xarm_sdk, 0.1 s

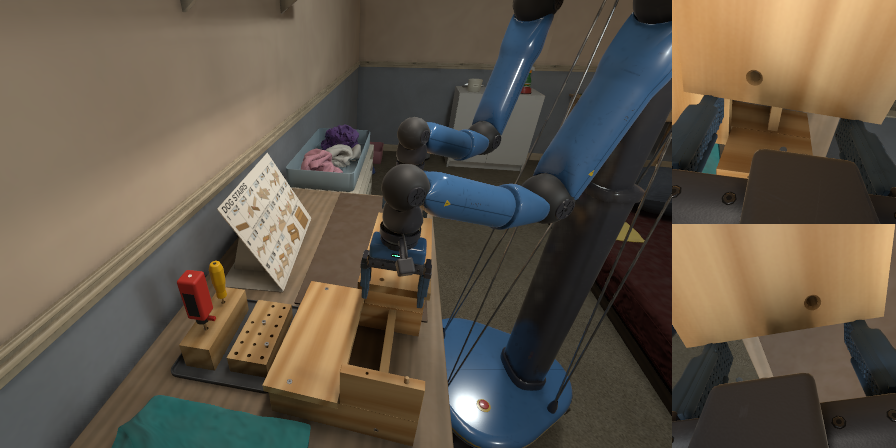R 423 38 220, -1 -2 -100, 97 -25 -1, 94. L 504 356 224, 1 2 -100, -97 25 0, 94. Base. Camera 616 846 681, -1 -85 -52, -100 1 0
right.set_servo_cartesian([422.7, 38.3, 219.7, -179.4, 1.1, 75.5])
right.set_gripper_position(850)
left.set_servo_cartesian([504.1, 356.0, 224.3, -179.8, 1.1, -104.5])
left.set_gripper_position(849)
base.move(0.0, 0.0, 0.0)

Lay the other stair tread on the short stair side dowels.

right.set_servo_cartesian([435.0, 88.9, 227.4, -179.9, -0.3, 76.0])
left.set_servo_cartesian([513.2, 395.3, 228.9, -180.3, 0.4, -104.2])
left.set_gripper_position(848)
base.move(-0.1, -0.1, 0.0)
